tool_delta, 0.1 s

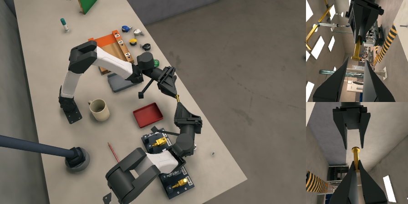R 76 750 445, 15 -15 98, -30 -95 -10, 9. L 60 751 499, 78 -7 -62, 15 99 7, 34. Camera 1779, -4 85 53, 100 4 0

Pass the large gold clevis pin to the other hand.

R500500500500500500491 L498498504500500501501
